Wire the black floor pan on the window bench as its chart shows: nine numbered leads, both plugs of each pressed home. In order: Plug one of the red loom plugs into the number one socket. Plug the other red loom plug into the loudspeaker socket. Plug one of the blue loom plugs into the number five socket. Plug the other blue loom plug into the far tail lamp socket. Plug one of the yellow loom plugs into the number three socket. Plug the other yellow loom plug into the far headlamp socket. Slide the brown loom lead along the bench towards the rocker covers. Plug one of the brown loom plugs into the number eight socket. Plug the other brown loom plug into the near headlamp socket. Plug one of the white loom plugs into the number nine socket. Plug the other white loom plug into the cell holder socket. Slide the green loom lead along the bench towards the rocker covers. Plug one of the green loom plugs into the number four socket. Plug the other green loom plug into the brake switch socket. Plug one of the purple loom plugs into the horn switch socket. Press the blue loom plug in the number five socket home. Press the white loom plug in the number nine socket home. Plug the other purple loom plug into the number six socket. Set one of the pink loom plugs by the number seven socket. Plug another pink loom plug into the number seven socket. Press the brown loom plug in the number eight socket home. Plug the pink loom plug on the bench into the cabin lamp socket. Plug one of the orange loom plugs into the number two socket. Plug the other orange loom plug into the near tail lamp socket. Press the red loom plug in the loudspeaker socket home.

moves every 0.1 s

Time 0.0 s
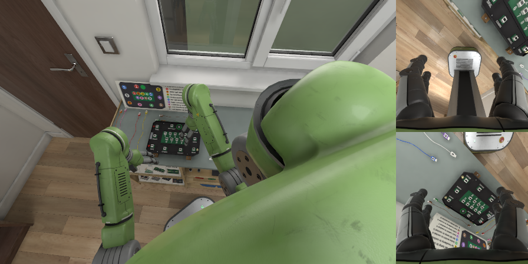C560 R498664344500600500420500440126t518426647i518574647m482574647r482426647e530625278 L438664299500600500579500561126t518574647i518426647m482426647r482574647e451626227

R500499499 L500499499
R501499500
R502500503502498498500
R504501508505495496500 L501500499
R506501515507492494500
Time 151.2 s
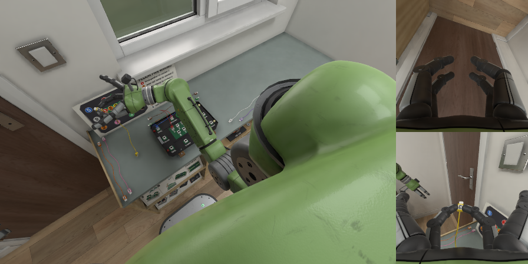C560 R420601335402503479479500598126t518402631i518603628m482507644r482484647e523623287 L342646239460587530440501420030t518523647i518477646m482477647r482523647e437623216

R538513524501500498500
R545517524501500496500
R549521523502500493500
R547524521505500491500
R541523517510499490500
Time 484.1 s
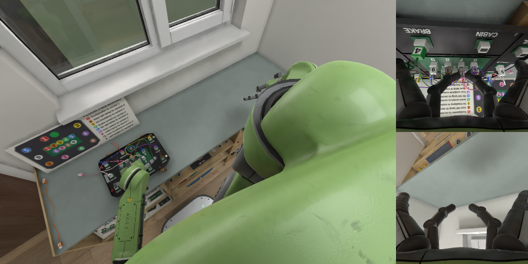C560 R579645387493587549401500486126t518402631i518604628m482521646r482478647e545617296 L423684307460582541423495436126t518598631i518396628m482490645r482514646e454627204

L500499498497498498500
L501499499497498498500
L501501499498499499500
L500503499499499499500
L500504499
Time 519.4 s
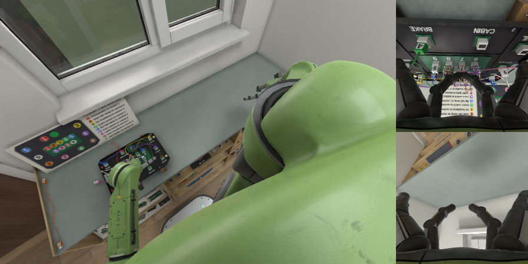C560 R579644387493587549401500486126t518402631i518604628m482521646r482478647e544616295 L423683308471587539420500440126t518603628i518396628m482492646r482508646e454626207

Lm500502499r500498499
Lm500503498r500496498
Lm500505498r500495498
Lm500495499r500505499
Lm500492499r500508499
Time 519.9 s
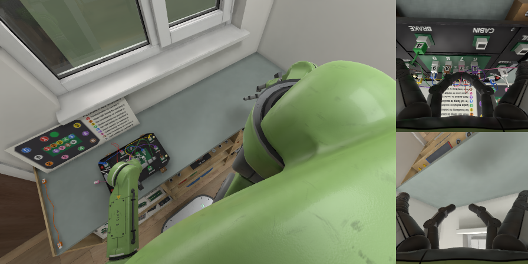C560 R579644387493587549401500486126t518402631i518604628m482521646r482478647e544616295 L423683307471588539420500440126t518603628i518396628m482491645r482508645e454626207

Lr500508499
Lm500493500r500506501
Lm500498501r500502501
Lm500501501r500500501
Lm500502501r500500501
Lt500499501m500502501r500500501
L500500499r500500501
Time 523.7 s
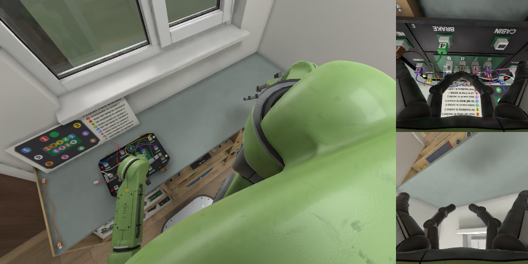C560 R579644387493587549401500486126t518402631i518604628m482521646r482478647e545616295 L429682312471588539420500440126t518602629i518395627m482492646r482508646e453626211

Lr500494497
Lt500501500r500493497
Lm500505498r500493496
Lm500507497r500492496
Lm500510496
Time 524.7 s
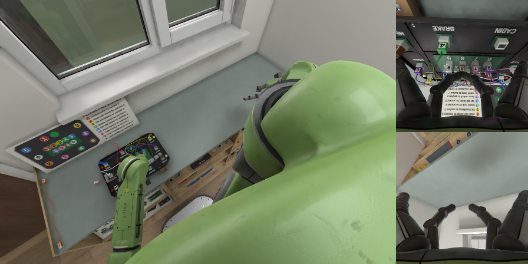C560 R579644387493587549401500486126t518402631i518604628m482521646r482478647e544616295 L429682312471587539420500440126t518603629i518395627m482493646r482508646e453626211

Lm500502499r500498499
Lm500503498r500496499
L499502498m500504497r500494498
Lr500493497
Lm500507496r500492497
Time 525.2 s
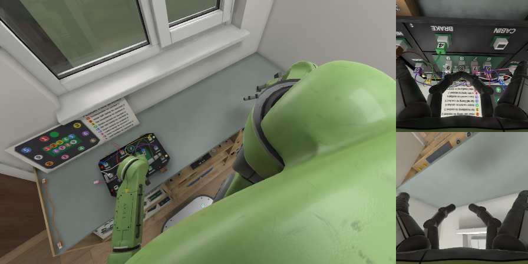C560 R579645387493587549401500486126t518402631i518604628m482521646r482478647e545616295 L429683312471587539420500440126t518603629i518396628m482491646r482507646e453626211

Lm500509496r500491496
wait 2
L500502499
L500503499500500500500
L500505499
L500507499m500504500r500499500
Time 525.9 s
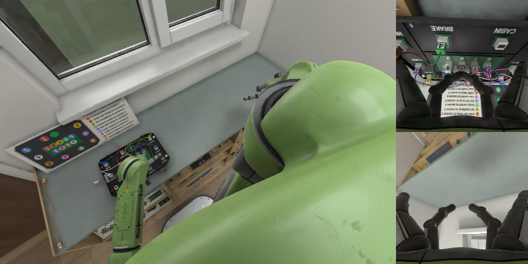C560 R579644387493587549401500486126t518402631i518604628m482521646r482478647e544616295 L429683312471587539420500440126t518603629i518396628m482491646r482507646e453627211

L500508498m500506500r500498500
L500509498m500508499
Lm500509498r500495499
Lm500509497r500493498
Lm500509496r500490497
hold
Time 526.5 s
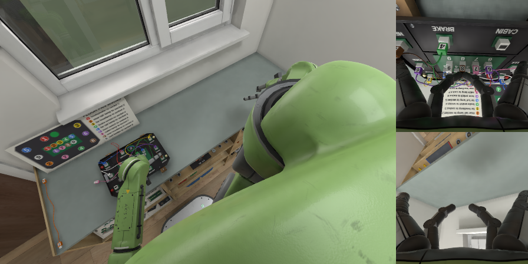C560 R579645388493587549401500486126t518402631i518604628m482521646r482478647e544616296 L429683313470587540420500440126t518603629i518396628m482493646r482509646e453627211

hold
L499507498
L499504499
L499501499
L499499500
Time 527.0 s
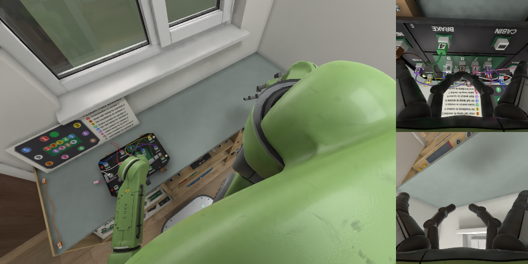C560 R579644387493587549401500486126t518402631i518604628m482521646r482478647e544616295 L429683312471587539420500440126t518603629i518396628m482493647r482508647e453627211

Lm500501499r500497499
Lm500502497r500496497
Lm500503497r500494496
Lm500504496r500494495
Lm500506496r500492495
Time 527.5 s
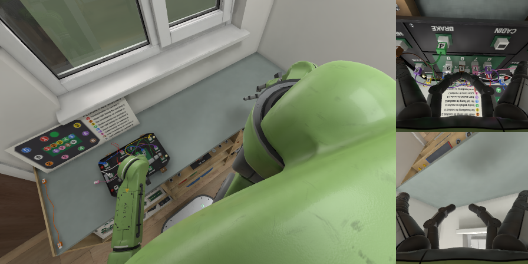C560 R579644387493587549401500486126t518402631i518604628m482521646r482478647e545616295 L429683312471588539420500440126t518603629i518396628m482492645r482508645e453627211

Lm500508496r500491495
L500498500
hold
hold
L501498500m500491500r500509500
Lm500492499r500508499
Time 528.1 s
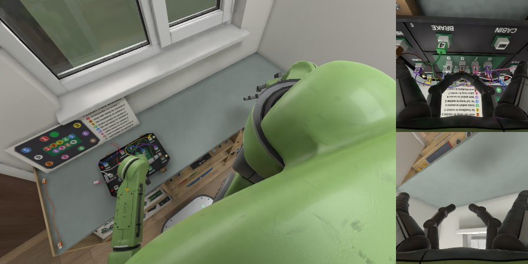C560 R579644387493587549401500486126t518402631i518604628m482521646r482478647e545616295 L429683313471588539420500440126t518603629i518396628m482492644r482509645e453626211

Lm500492499r500508499
Lm500493501r500507501
Lm500497502r500503502
Lm500499502r500501502
Lm500500502r500499502
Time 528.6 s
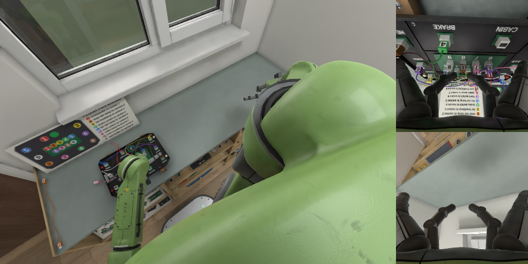C560 R579644387493587549401500486126t518402631i518604628m482521646r482478647e545616295 L429682313471587539420500440126t518603629i518396628m482483645r482518646e453626211

Lt500499500m500501501
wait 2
Lt500499501
hold
L499500498
L499501498t500500499
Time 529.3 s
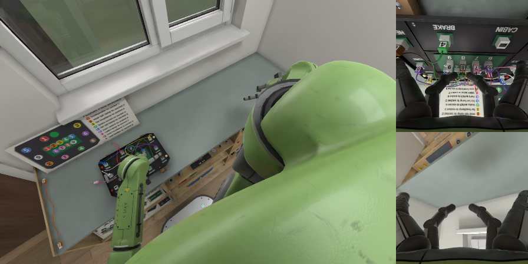C560 R579644387493587549401500486126t518402631i518604628m482521646r482478647e545616295 L429682313471587539420500440126t518601630i518396628m482484646r482517647e453626211

Lt500501499
Lt500500499
Lt500497501
Lt500497501
L500497498t500498501
L501494497
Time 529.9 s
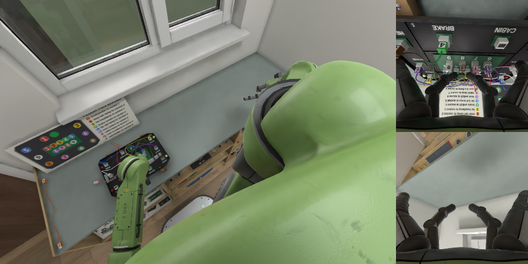C560 R579645387493587549401500486126t518402631i518604628m482521646r482478647e545616295 L429682312471587539420500440126t518598631i518396628m482484646r482517647e453626211

L502485496501500500500
L502473496
L502462496
L501455497
L500457498
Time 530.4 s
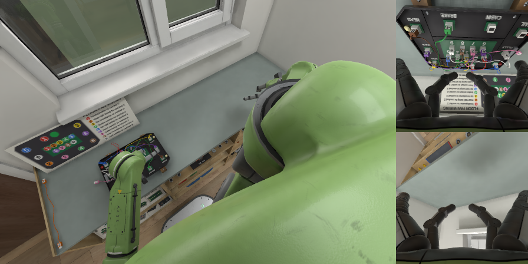C560 R579644387493587549401500486126t518402631i518604628m482521646r482478647e545616295 L430665311471587540420501440126t518598631i518396628m482484646r482517647e453623209

L500465499
L500478499
hold
L499497499
hold
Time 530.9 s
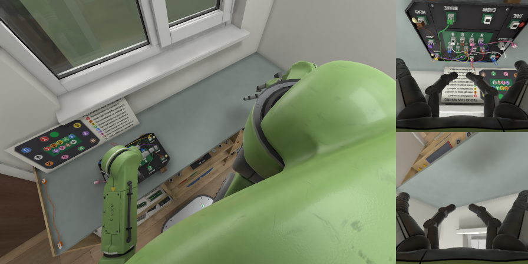C560 R579644387493587549401500486126t518402631i518604628m482521646r482478647e545616295 L430657311471587539420500440126t518598631i518396628m482484646r482517647e453620211

hold
L500500499
hold
L499501496499502500500
L497502491497505501500
L494504485493510502500
L491506480491514502500
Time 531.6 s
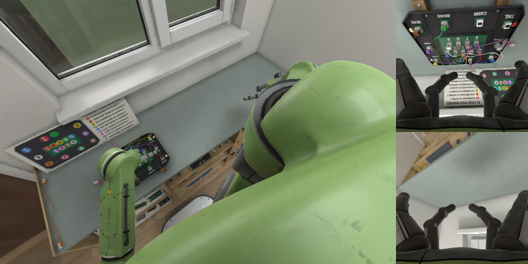C560 R579645387493587549401500486126t518402631i518604628m482521646r482478647e545616295 L429659307473589536414495449126t518598631i518396628m482484646r482517647e453620209

L489508476488518503500
L487509473487521504500
L485509474486523504500
L483508476485523504500
L481506480485522504500
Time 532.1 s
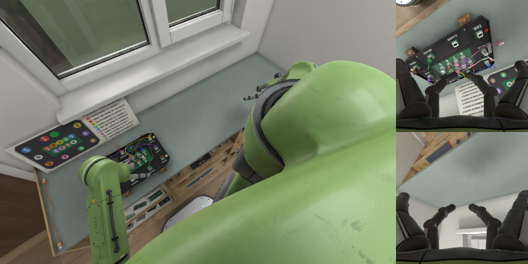C560 R579644387493587549401500486126t518402631i518604628m482521646r482478647e545616295 L421663294479595523403481488126t518598631i518396628m482484646r482517647e455619206

L479504483485522504500
L478502486485522504500
L477500488486522504500
L475499490486522504500
L474499493486522504500
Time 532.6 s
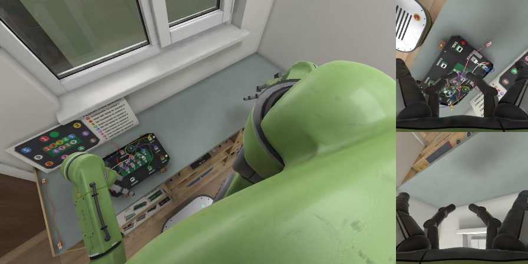C560 R579644387493587549401500486126t518402631i518604628m482521646r482478647e545616295 L409664287479597507408478532126t518598631i518396628m482484646r482517647e454619213

L472499496485522504500
L471500498485522504500
L470503501486522505500
L469508503486523505500
L467514506486523504500
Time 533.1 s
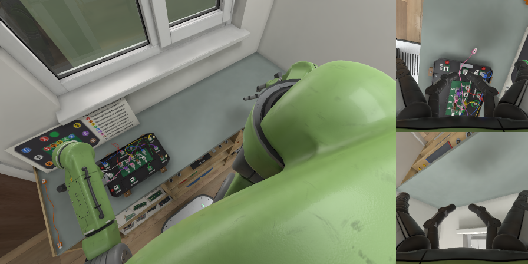C560 R579644387493587549401500486126t518402631i518604628m482521646r482478647e545616295 L394666287472596491431486571126t518598631i518396628m482484646r482517647e448621224

L466520508486522504500
L469527509488520504500
L473531509490518504500
L479530507493514504500
L486526504495509503500
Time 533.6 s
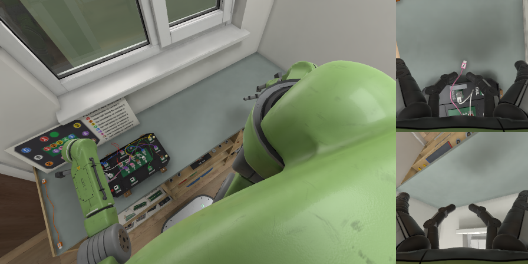C560 R579645387493587549401500486126t518402631i518604628m482521646r482478647e545616295 L380680291463591482456500590126t518598631i518396628m482484646r482517647e442625235

L493519502498505502500
L498513500
hold
L500502499
hold
L500500499
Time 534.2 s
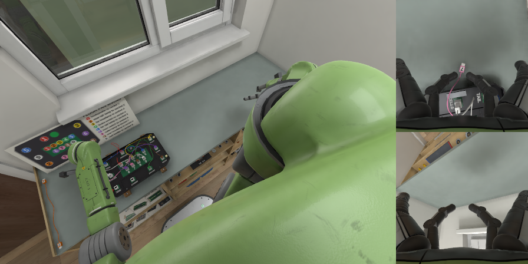C560 R579645387493587549401500486126t518402631i518604628m482521646r482478647e545616295 L378685292462591483459500591126t518598631i518396628m482484646r482517647e441627236

hold
hold
L498502498500501500500
L496505498500503500500
L495509497500504500500
L495511497500504500500
